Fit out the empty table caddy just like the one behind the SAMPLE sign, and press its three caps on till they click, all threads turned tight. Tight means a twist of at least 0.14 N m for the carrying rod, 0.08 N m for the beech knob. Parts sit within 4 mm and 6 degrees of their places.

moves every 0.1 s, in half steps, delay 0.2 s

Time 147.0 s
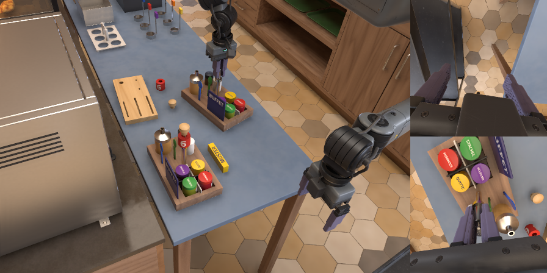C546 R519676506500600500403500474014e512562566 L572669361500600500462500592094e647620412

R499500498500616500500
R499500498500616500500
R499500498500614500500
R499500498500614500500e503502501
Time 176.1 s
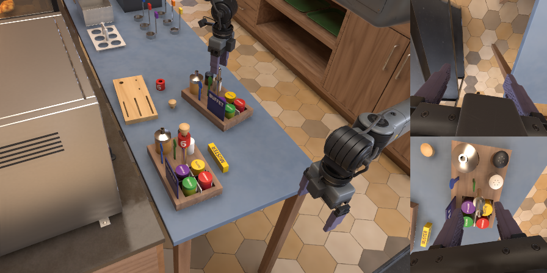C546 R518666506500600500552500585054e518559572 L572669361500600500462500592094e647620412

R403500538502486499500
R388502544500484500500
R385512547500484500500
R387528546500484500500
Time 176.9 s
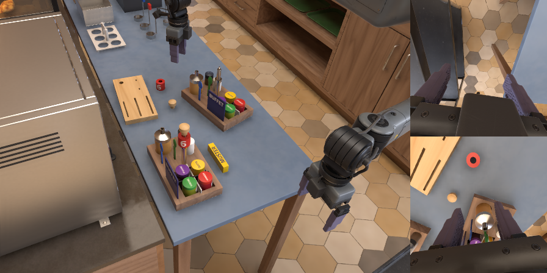C546 R476672523501600500533500594054e512559567 L572669361500600500462500592094e647620412

R458590518501492502500
R482584509
R497564503
R502540499
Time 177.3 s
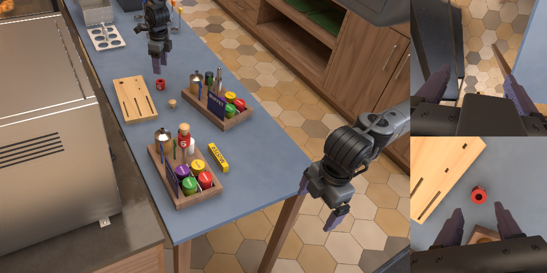C546 R463691528501600500526500596054e506570556 L572669361500600500462500592094e647620412

R500518500
R500506500
hold
hold
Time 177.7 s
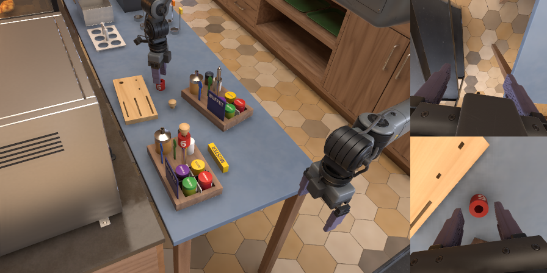C546 R463699528500600500526500596054e506573553 L572669361500600500462500592094e647620412

R502508499498508501500
R504518499498514501500
R504526499500510500500
R499530498
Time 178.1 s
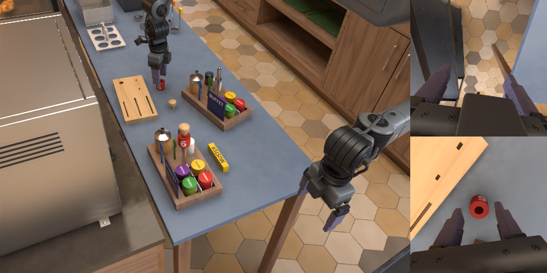C546 R463701528500600500531500595054e506575553 L572669361500600500462500592094e647620412

R500528500
R501520502
R500510500
R500504500
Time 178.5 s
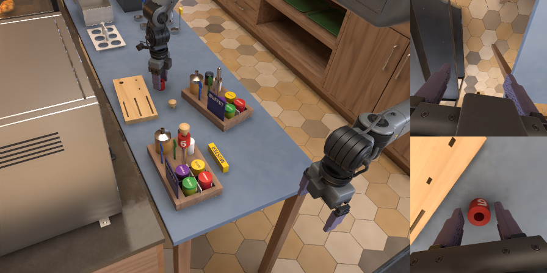C546 R463706528500600500533500594054e506578550 L572669361500600500462500592094e647620412

hold
hold
hold
hold
R500500500500500500460
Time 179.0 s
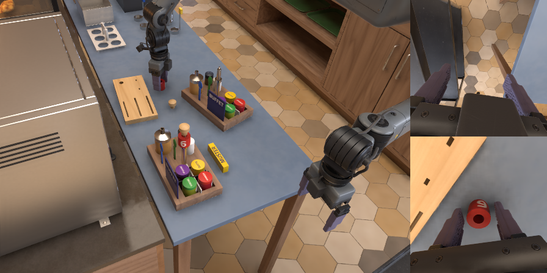C546 R463707528500600500533500594054e506579549 L572669361500600500462500592094e647620412

R500500500500500500460
R500500500500500500460
hold
R500500500500500500460
R500500500500500500466
hold
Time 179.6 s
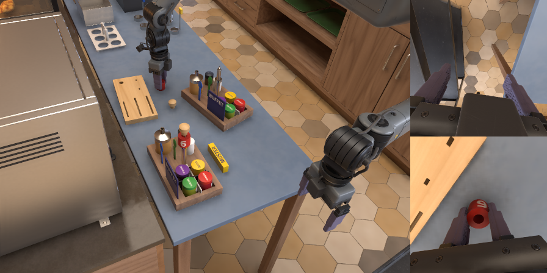C546 R463707528500600500533500594033e506579549 L572669361500600500462500592094e647620412

hold
R500492500
R500480500
R502458499
R509434495500498500500
R526416490500492500500e511438552
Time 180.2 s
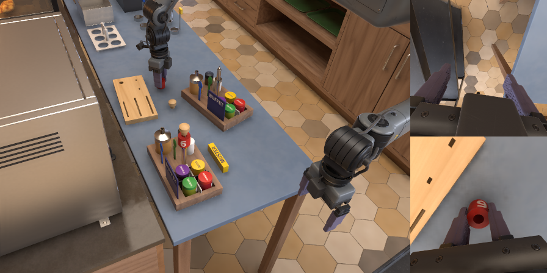C546 R464702528500600500533500594033e506576552 L572669361500600500462500592094e647620412

R554408478499486498500
R580410468499480498500
R593414463499476498500
R599418461499476498500
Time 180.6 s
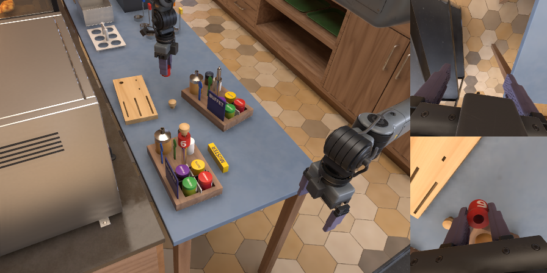C546 R474683524499600500523500597033e511563565 L572669361500600500462500592094e647620412

R600420459501474497500
R604430457501472497500
R609444455500472500500
R610464457500472500500
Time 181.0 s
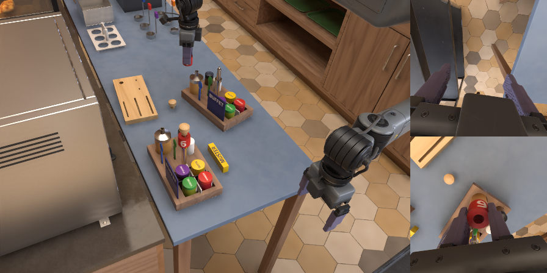C546 R496665515500600500504500600033e518555573 L572669361500600500462500592094e647620412

R599484461499474498500
R572496469499480498500
R542500482501490497500
R519504493501496497500
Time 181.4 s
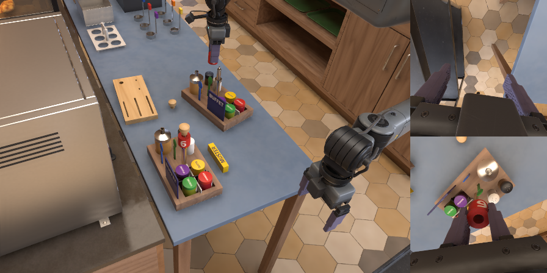C546 R517660507499600500485500599033e518557573 L572669361500600500462500592094e647620412

R506508498500498500500
R502508499
R500504500
hold
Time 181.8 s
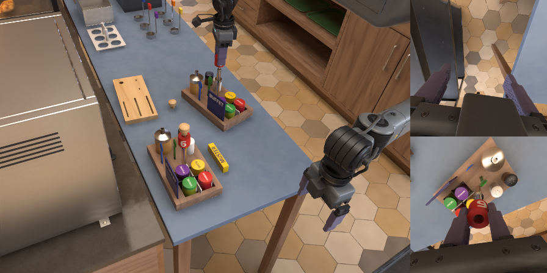C546 R519662506500600500483500599033e517558572 L572669361500600500462500592094e647620412

hold
hold
R500504500
R502510499
R502516499
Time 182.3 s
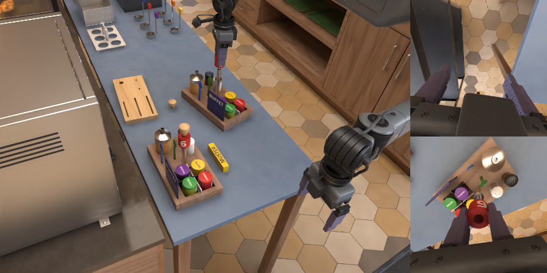C546 R519662506500600500483500599033e517558572 L572669361500600500462500592094e647620412

R500518500
R500518500
R500520500
R500526500e493506492
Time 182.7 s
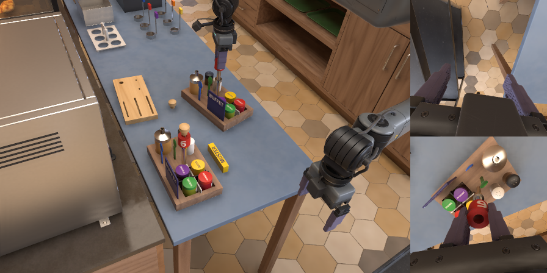C546 R519665506500600500483500599033e517559571 L572669361500600500462500592094e647620412

R500530500e492508490
R497532499e493510492
R500532500
R500526500
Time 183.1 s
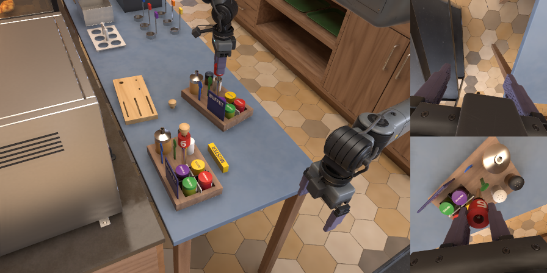C546 R519672506500600500483500599033e515562569 L572669361500600500462500592094e647620412

R500518500
R500510500
hold
hold
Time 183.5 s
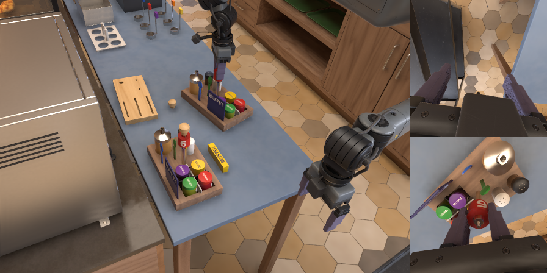C546 R519676506500600500483500599033e515564568 L572669361500600500462500592094e647620412

R500502500500500500514
hold
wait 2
R500498500
R500486500
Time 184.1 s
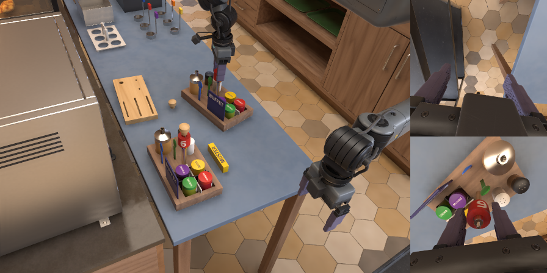C546 R519677506500600500483500599047e515564568 L572669361500600500462500592094e647620412

R500470500
R498452501
R494442500500496500500
R473454495500486500500
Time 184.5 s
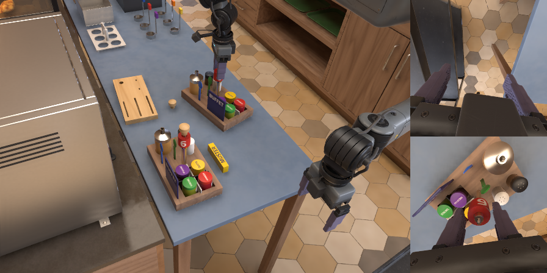C546 R519672506500600500483500599047e516561570 L572669361500600500462500592094e647620412

R445476491500472500500
R413500483500454500500
R389520482502440499500
R380544481500436500500e453514447
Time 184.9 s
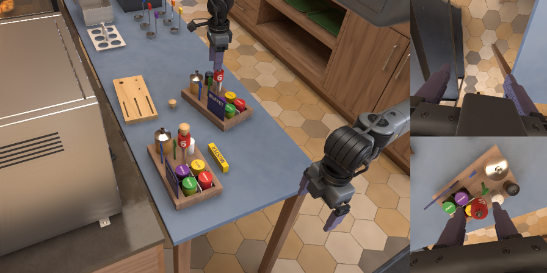C546 R513664505500600500472500596047e515558570 L572669361500600500462500592094e647620412

R386566481500438500500
R401584486500446500500
R425594487500458500500
R455596493501474502500
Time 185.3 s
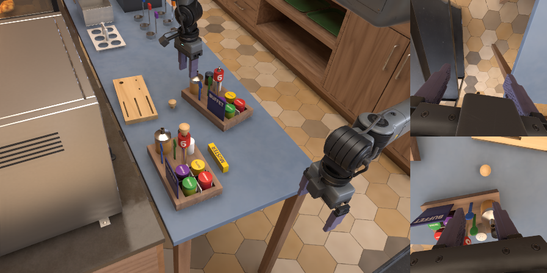C546 R488673501500600500432500574047e506562559 L572669361500600500462500592094e647620412

R482592498
R498570501499498503500
R501542502
R501518502
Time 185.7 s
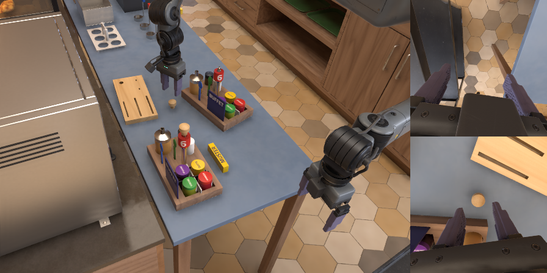C546 R477695499501600500418500558047e501574545 L572669361500600500462500592094e647620412

R501506502500500500500
hold
R500500500
R500502500
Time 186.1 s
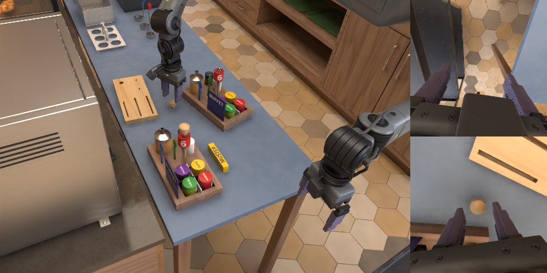C546 R477699499500600500418500557047e501575544 L572669361500600500462500592094e647620412

R502508499
R502518499
R502526499
R502532499
R501530502
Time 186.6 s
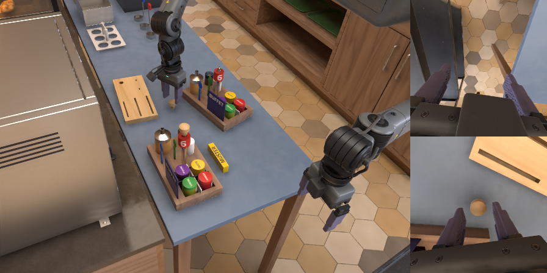C546 R477702499500600500418500557047e501577543 L572669361500600500462500592094e647620412

R500522500
R500512500
hold
hold
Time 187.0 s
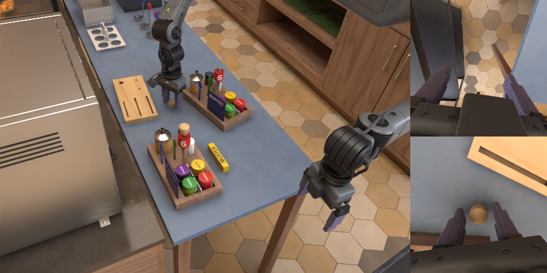C546 R477707499500600500418500557047e502580540 L572669361500600500462500592094e647620412

hold
R500500500500500500460
R500500500500500500460
R500500500500500500460
hold
R500500500500500500464
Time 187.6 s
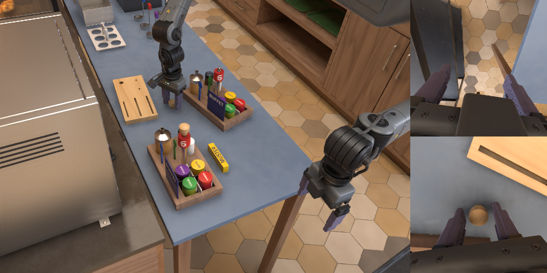C546 R477708499500600500418500557036e502581540 L572669361500600500462500592094e647620412

hold
R500492500
R500480500
R498460501
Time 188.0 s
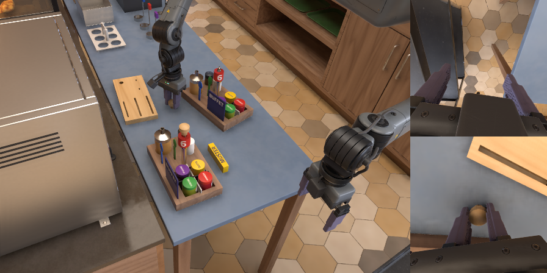C546 R477707499500600500418500557028e502580541 L572669361500600500462500592094e647620412

R498436501
R504416500500496500500
R516408503500488500500e500444540
R539408507502474499500
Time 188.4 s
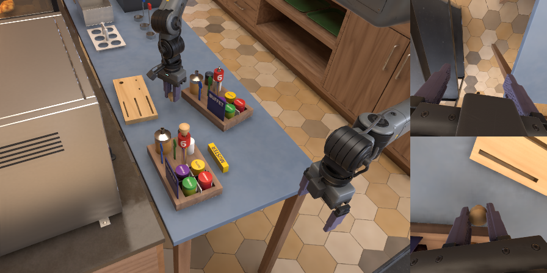C546 R477696499500600500418500557028e501575545 L572669361500600500462500592094e647620412

R566410512501454497500
R589414516501438497500
R601420518499428498500
R607430518499424498500
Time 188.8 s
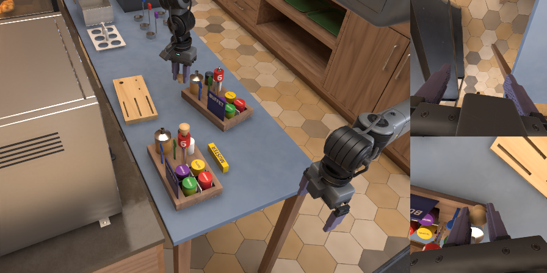C546 R491674501499600500404499528028e506561559 L572669361500600500462500592094e647620412

R611446518502422499500
R602466515502428499500
R577486512499446498500
R546496509499468498500
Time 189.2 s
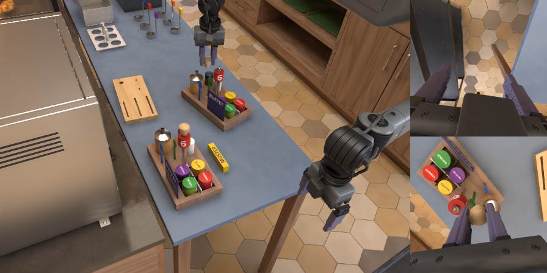C546 R511662504499600500403499478028e512556568 L572669361500600500462500592094e647620412

R518500504500486500500
R504504500500496500500
R500508500
R500508500
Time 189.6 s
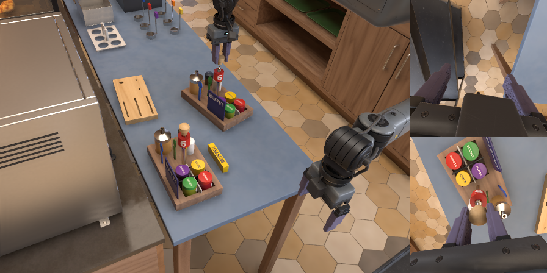C546 R519661506500600500409500458028e516555571 L572669361500600500462500592094e647620412

hold
hold
hold
R500504500502500499500
R500510500
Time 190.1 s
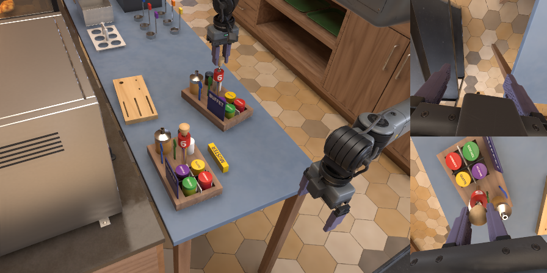C546 R519662506500600500409500458028e516556571 L572669361500600500462500592094e647620412

R500518500
R500522500
R500514500
hold
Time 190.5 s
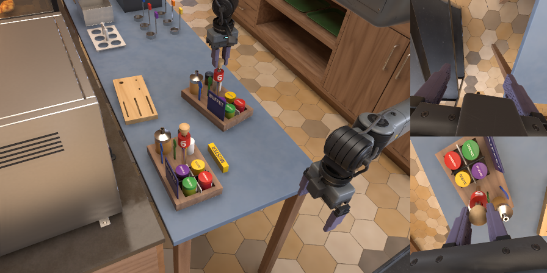C546 R519665506500600501409500458028e515557570 L572669361500600500462500592094e647620412

hold
R500506500500532500500
R500506500500566500500e497500497
R500506500500590500500
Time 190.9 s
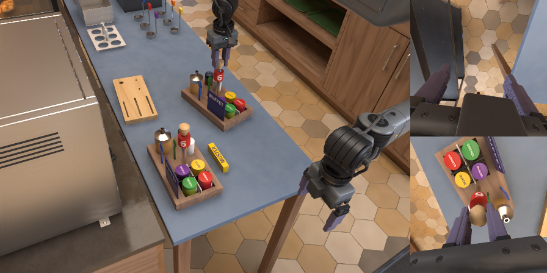C546 R519666506500600500406500466028e515558570 L572669361500600500462500592094e647620412

R500506500500604500500
R500506500500612500500
R500506500500614500500
R498506501500614500500e500500500
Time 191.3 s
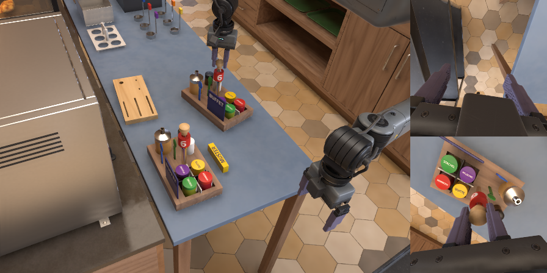C546 R519666506501600500408500539028e515558570 L572669361500600500462500592094e647620412

R498506501500614500500
R498506501500614500500
R498506501500614500500
R498506501500614500500
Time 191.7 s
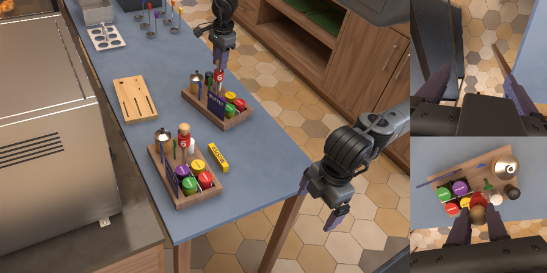C546 R519666506501600500469501595028e516558571 L572669361500600500462500592094e647620412

R498506501500614500500
R498506501500616500500e501504497
R498506501500616500500
R498506501500614500500
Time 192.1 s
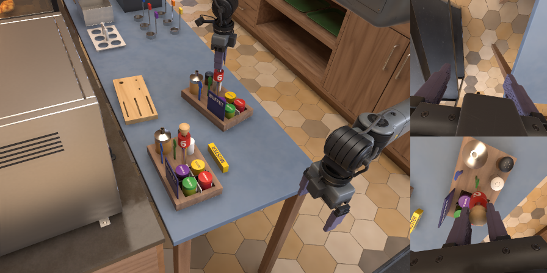C546 R519666506500600499541501591028e517559571 L572669361500600500462500592094e647620412

R498506501500614500500
R499506503500614500500e499500496
R501506502500614500500
R500506500502616499500
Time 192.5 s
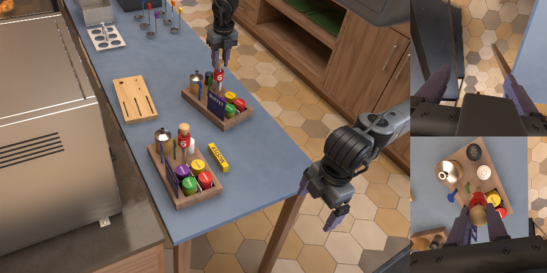C546 R519666506500600499598500518028e517559571 L572669361500600500462500592094e647620412

R500506500502616499500
R501506502500614500500
R501506502500614500500
R500506500500614500500
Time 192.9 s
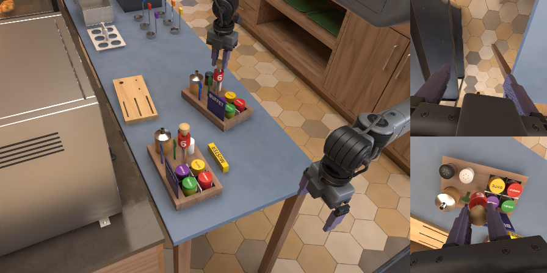C546 R519666506500600500578500437028e517560571 L572669361500600500462500592094e647620412

R500506500500612500500e497502497
R500506500500598500500
R500506500500578500500
R500506500500544500500
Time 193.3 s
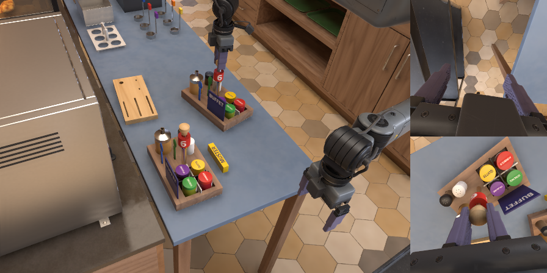C546 R519666506500600500509500400028e517560571 L572669361500600500462500592094e647620412

R500506500500516500500
hold
hold
R500506500500500500510
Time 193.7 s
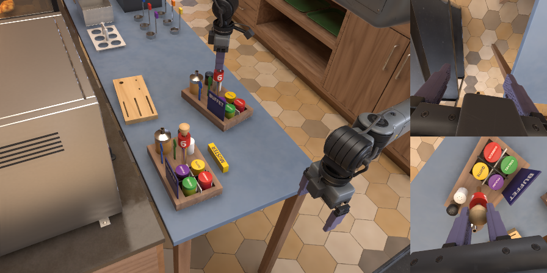C546 R519666506500600500489500401028e517561571 L572669361500600500462500592094e647620412

R500506500500500500508
hold
hold
R500500500500494500500
R500500500500468500500
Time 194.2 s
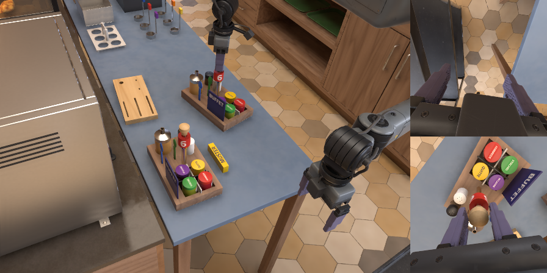C546 R519667506500600501489500401038e517561571 L572669361500600500462500592094e647621412

R500500500500438500500
R500500500500412500500
R500498500500394500500
R500500500500386500500e496492500
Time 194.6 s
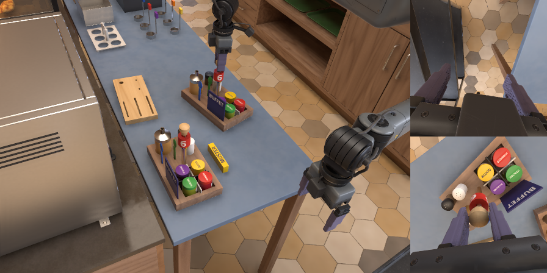C546 R519667506500600500531501405036e517561571 L572669361500600500462500592094e647620412

R500500500500384500500
R498500501500384500500
R500500500500384500500
R500500500500384500500
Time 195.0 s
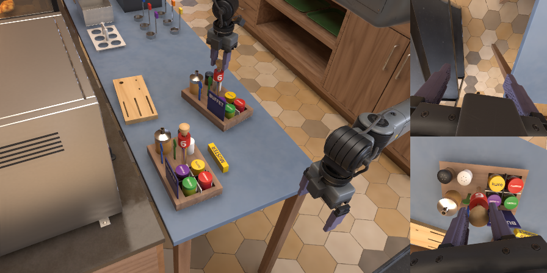C546 R519667506500600500593500463036e517560571 L572669361500600500462500592094e647620412

R500500500500386500500
R500500500500384500500e495494498
R500500500500384500500
R500500500500384500500
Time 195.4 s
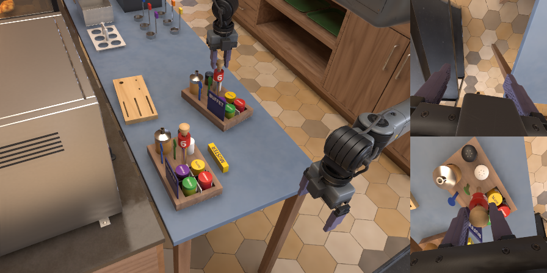C546 R519667506500600500588500548036e517559571 L572669361500600500462500592094e647620412

R500502500500384500500
R500500500500386500500
R500500500500386500500e495494498
R500500500500384500500
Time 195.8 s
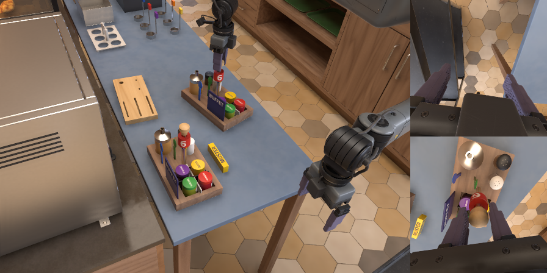C546 R519667506500600500530500595036e516559571 L572669361500600500462500592094e647620412

R500500500500384500500
R502500499500384500500
R500500500500384500500
R500500500500384500500e495496498
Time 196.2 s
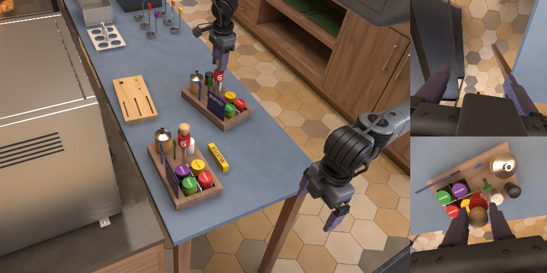C546 R519667506500600500437500578036e515559570 L572669361500600500462500592094e647620412

R500500500500384500500
R500500500500386500500
R500500500500386500500e495494498
R500500500499384498500
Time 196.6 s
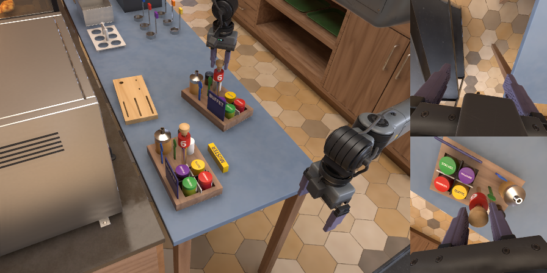C546 R519667506500600500400500501036e515558570 L572669361500600500462500592094e647620412

R500500500499388498500
R501500502500402500500
R500500500500422500500
R500500500500456500500
